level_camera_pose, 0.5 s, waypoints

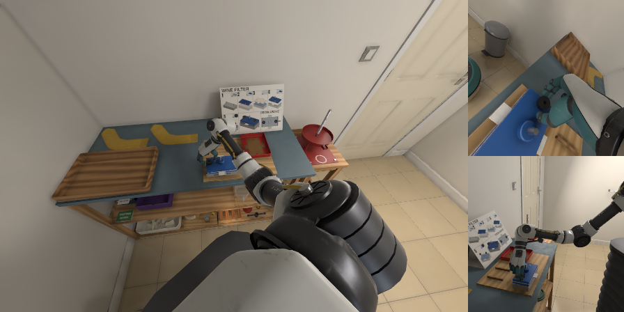R -131 647 507, 1 100 1, -96 1 -29, 37, tips 15 20 124, 24 73 125, 6 73 125, -10 40 66, -21 39 60. Base. Head -41 50. Camera 1539, 0 77 64, 100 0 0
R467662377501600501404501471037t500500500i500500500m500500500r500500500l500500500 B500500500 E500500

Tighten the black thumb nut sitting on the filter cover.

R467661377500600500437500422038t500501500
